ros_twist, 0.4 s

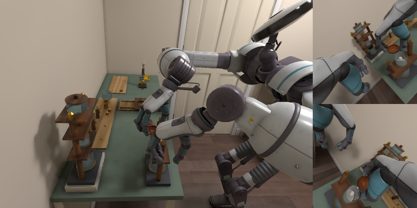R 683 240 232, 1 0 -100, 89 45 1, 48, tips 22 23 153, 34 91 154, 9 93 154. L 646 423 256, 0 1 -100, -98 21 0, 29, tips 21 -33 153, 34 -82 154, 9 -83 155. Base. Camera 745 845 679, -10 -87 -49, -99 7 8

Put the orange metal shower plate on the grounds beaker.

right_twist: {linear: {x: -0.075, y: -0.002, z: -0.014}, angular: {x: 0.00, y: 0.00, z: 0.00}}
right_gripper: {position: 0.033}
right_thumb: {thumb_x: 0.000, thumb_y: 0.000, thumb_z: 0.000}
right_index: {index_x: 0.000, index_y: 0.000, index_z: 0.000}
right_middle: {middle_x: 0.000, middle_y: 0.000, middle_z: 0.000}
left_twist: {linear: {x: 0.000, y: 0.095, z: -0.117}, angular: {x: 0.00, y: 0.00, z: -0.08}}
left_gripper: {position: 0.029}
left_thumb: {thumb_x: 0.000, thumb_y: 0.000, thumb_z: 0.000}
left_index: {index_x: 0.000, index_y: 0.000, index_z: 0.000}
left_middle: {middle_x: 0.000, middle_y: 0.000, middle_z: 0.000}
cmd_vel: {linear: {x: 0.000, y: 0.000}, angular: {z: 0.000}}
